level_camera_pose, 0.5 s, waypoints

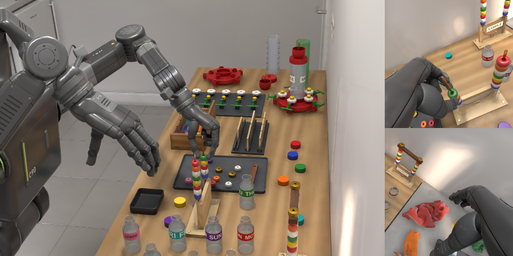R -149 482 824, 0 100 0, 98 0 -20, 96, tips 15 -12 123, 21 106 124, 4 106 125, -13 107 122, -28 104 102. L -7 737 1276, -7 94 -33, -98 -1 21, 7, tips 15 -31 124, 16 -62 125, 6 -43 72, -10 -40 64, -21 -39 57. Base. Camera 914, -2 46 89, 100 5 0
R463620456500600500598500480096t500500500i500500500m500500500r500500500l500500500 L498684569493594467402499521007t500500500i500500500m500500500r500500500l500500500 B500500500

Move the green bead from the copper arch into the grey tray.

L498670569493594467402499521000t501489497i502510497m500500495r500500495l500499496
